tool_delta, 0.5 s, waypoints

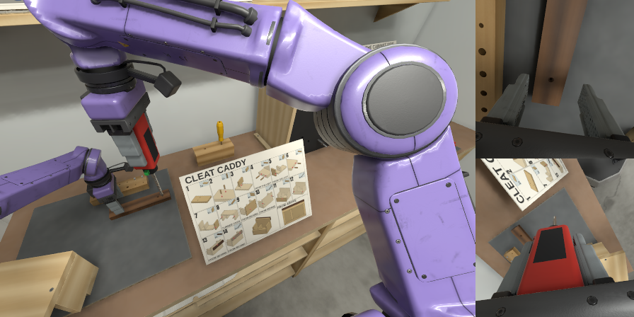R -181 233 273, 0 100 0, 3 0 -100, 46. L -432 585 391, 1 100 0, 44 -1 -90, 63. Base. Head -15 43. Camera 655, 0 68 73, 100 0 0

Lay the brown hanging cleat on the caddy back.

R500501498500500500490 L502495545501499502500 B500500500
